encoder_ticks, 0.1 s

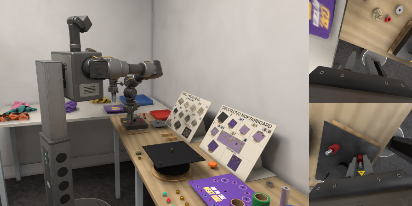R joints 89 4 -116 108 -66 -9 85, 405 -50 86, 0 0 -100, -95 -31 0, 18. L joints 101 41 -117 115 -69 0 -30, 468 292 167, 0 0 -100, -20 -98 0, 28. Torso joints 827. Base. Camera -511 -1412 611, 62 75 -23, 77 -64 1
3057,2092,734,3281,1298,1944,3011,18,3198,2517,720,3351,1266,2045,1707,28,827,0,0,2048

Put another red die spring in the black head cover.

3055,2090,733,3281,1297,1941,3013,32,3198,2517,720,3351,1266,2045,1707,28,826,0,0,2048
